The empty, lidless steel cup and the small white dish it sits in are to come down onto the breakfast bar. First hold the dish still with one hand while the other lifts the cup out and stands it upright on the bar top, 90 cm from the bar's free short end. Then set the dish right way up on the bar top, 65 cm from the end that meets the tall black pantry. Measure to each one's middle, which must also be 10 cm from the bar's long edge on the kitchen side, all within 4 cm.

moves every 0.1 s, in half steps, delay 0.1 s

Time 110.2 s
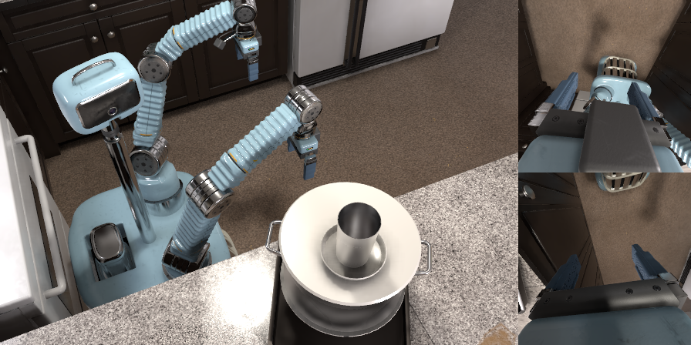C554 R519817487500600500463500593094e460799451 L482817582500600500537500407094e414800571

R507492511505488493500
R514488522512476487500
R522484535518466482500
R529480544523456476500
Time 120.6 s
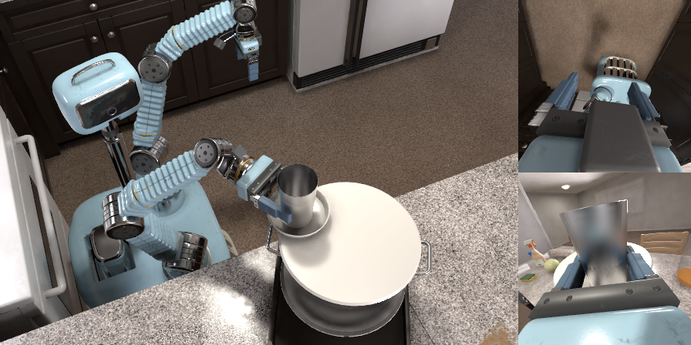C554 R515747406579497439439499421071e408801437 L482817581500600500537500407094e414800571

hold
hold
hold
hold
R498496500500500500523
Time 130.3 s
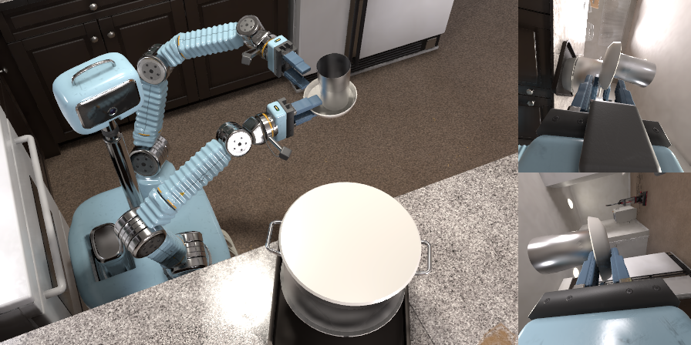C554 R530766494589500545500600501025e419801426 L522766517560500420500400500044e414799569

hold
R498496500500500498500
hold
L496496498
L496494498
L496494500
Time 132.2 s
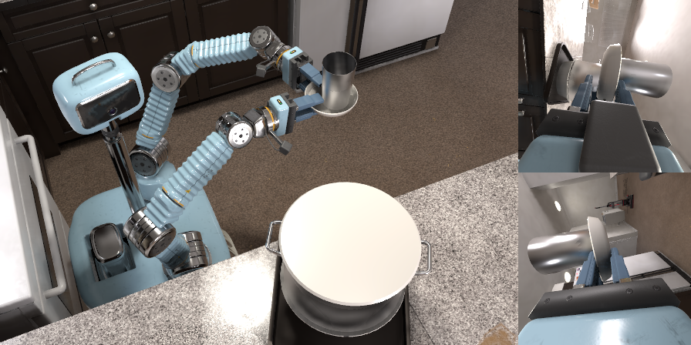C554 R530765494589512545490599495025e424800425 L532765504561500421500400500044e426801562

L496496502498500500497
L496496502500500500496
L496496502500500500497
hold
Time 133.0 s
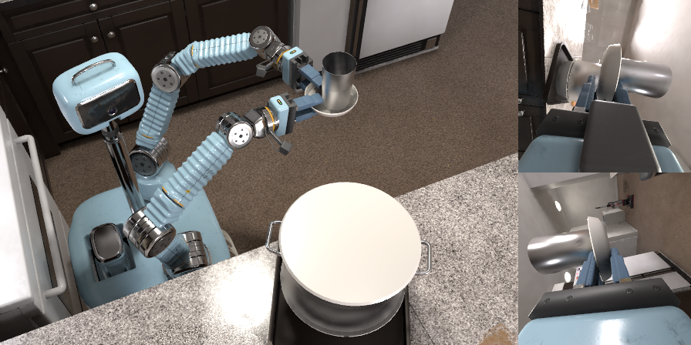C554 R530765494589512545490599495025e424800425 L532765504561500421500400500032e426801563

L496498500500500498497
hold
L496498500500500500497
R498494500502500498500
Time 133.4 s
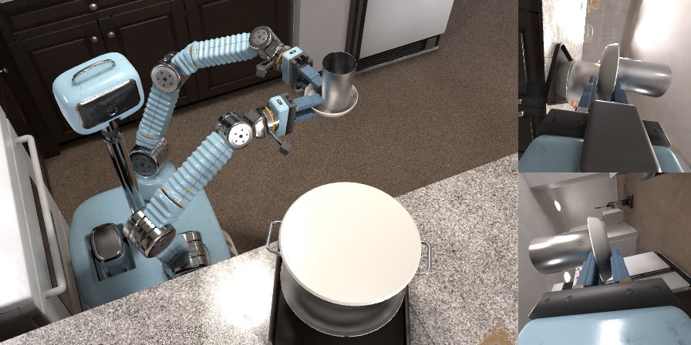C554 R530766494589512545490599494026e424800425 L532765504561500421500400500027e426801563

L498498500500500500497
hold
hold
R496494502502500500519
hold
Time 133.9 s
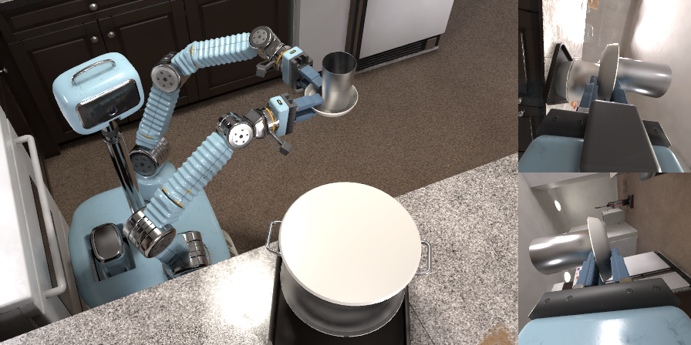C554 R530765494589512545490599495027e424800425 L532765504561500421500400500027e426801563

hold
hold
R494498497
R485498492
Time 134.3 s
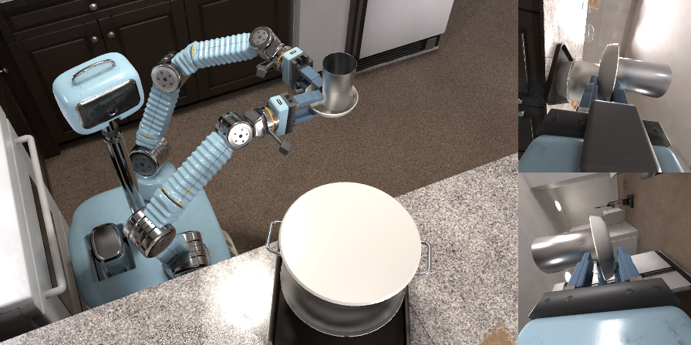C554 R530765494589511545490599495044e424800425 L532765504561500421500400500027e426801563

R471498487498500498500
R458496481496500498500
R456490479489498495500
R468484482475496487500
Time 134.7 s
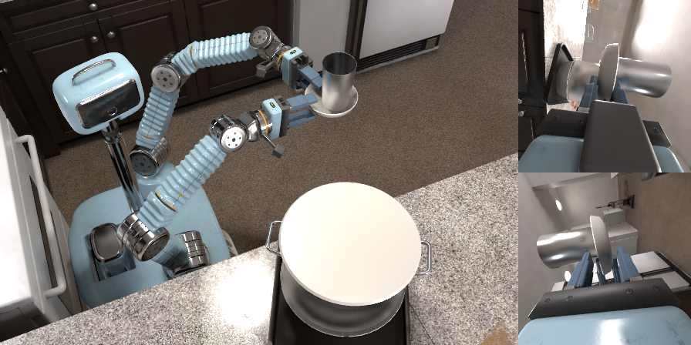C554 R523765491589511545491599493044e418802422 L532765504561500421500400500027e426801563

R481480490462496481500
R491476495452496476500
R498474498449494474500
R500474498447494472500
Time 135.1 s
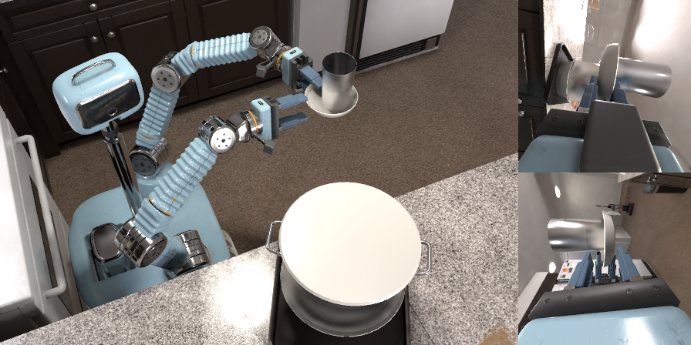C554 R520761489589511545506593465044e421802420 L532765504561500421500400500027e426801563

R500472498447494472500
R498472498449492472500
R498474498447492472540
R498474498447494472540
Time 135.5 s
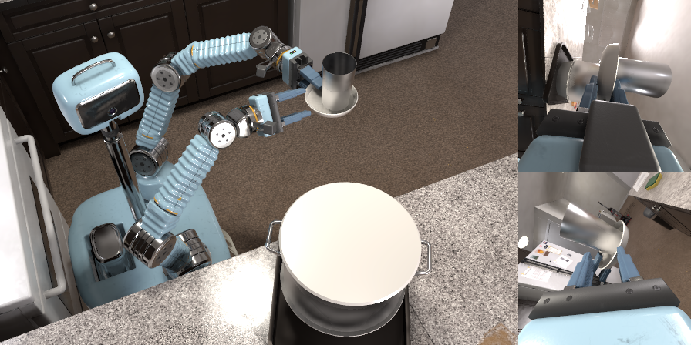C554 R521756488588511546526570433044e427802419 L532765504561500421500400500027e426801563

R500472500449494474540
R498472498447494474534
R498474498447494472500
R498474498451494472500
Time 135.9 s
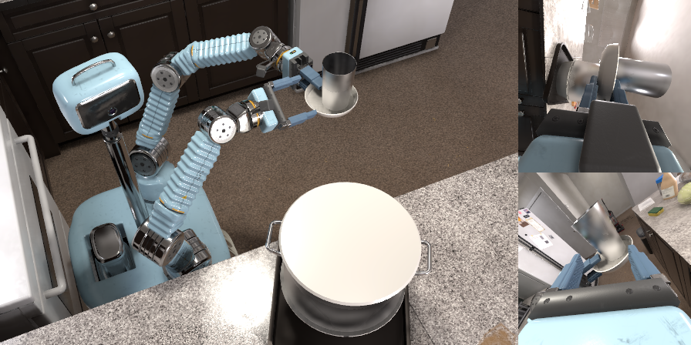C554 R521751488588511545540532414094e432801420 L532765504561500421500400500027e426801563

R500478500458496477500
R498484500472496485500
R496488500485498492500
hold
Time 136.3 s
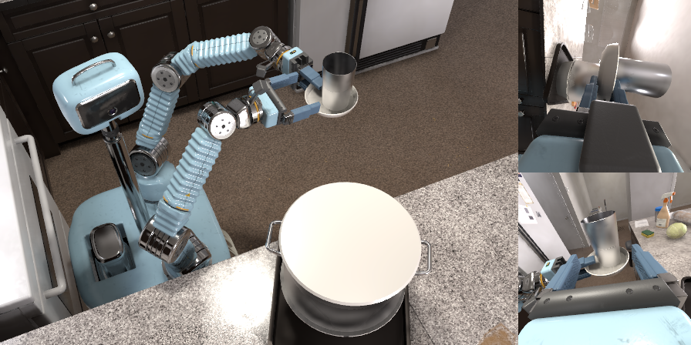C554 R521747487588511546546502411094e434801421 L532765504561500421500400500027e426801563

R498496502498500498500
hold
hold
R507498507
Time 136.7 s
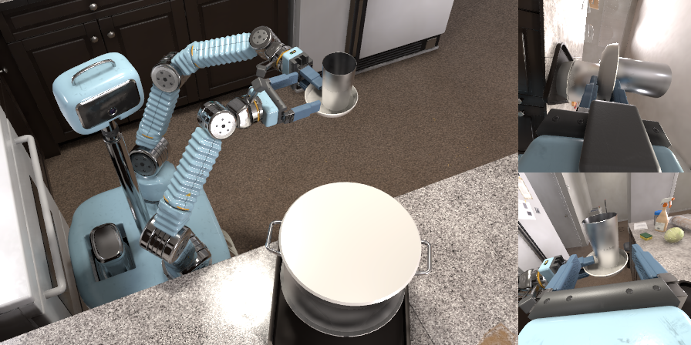C554 R522747487589511545546500411094e434801421 L532765504561500421500400500027e426801563

R522502515
R543506525
R557506531
R561506531
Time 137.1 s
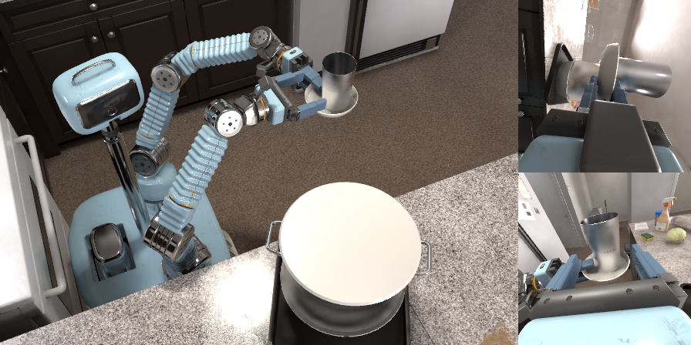C554 R528748491588511545546500411094e439799425 L532765504561500421500400500027e426801563

R555504529
R547502526
R540500523
R528500517
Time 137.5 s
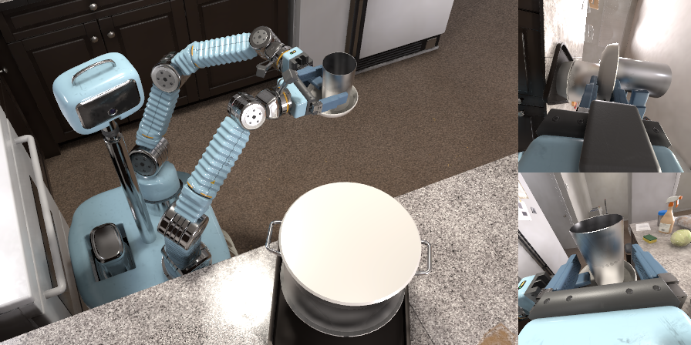C554 R540750497588511545546500411094e447799431 L532765504561500421500400500027e426801563

R517498512500500500474
R505496505
R500496502
hold
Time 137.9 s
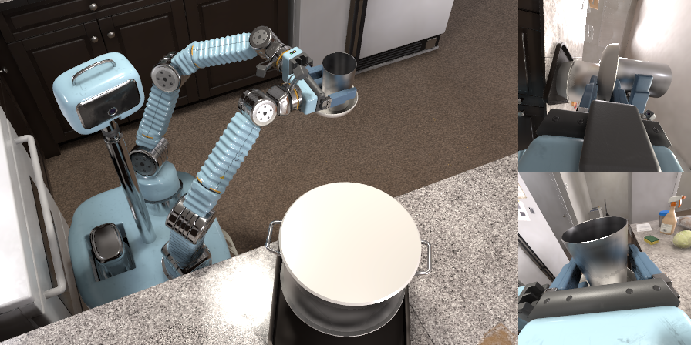C554 R544750499588511545546500411075e449798433 L532765504561500421500400500027e426801563

R498496502
R498488502
R498476500500500498493
R498458496500502498500
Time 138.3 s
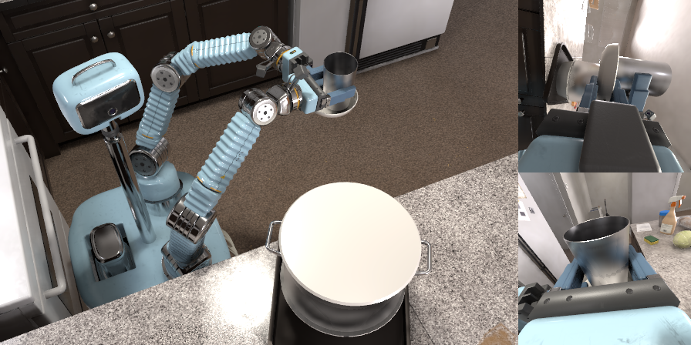C554 R544749499588511545546500411074e450798434 L532765504561500421500400500027e426801563

R501450488500506500500
R516458464500516500500
R531470437500528498500
R544482413500538498500
